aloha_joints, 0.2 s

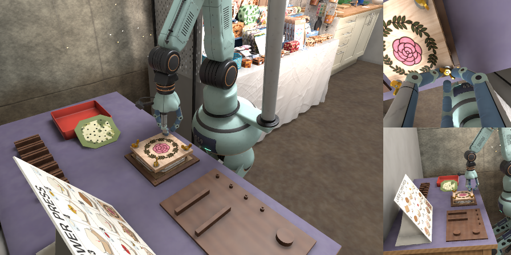R joints -8 -9 140 -3 38 149, 254 37 66, 0 -1 -100, -75 -67 0, 20, tips 0 -18 147, 15 9 147, -16 9 147. Torso joints 149. Base. Camera 690 650 560, -56 -62 -54, -75 66 1
[-0.147, -0.156, 2.446, -0.058, 0.656, 2.602, 0.14, 0.000, -0.018, 0.147, 0.015, 0.009, 0.147, -0.016, 0.009, 0.147, 0.149, 0.000, 0.000, 0.000]

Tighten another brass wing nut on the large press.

[-0.152, -0.152, 2.441, -0.058, 0.658, 2.800, 0.13, 0.000, -0.017, 0.147, 0.012, 0.008, 0.146, -0.016, 0.009, 0.147, 0.149, 0.000, 0.000, 0.000]
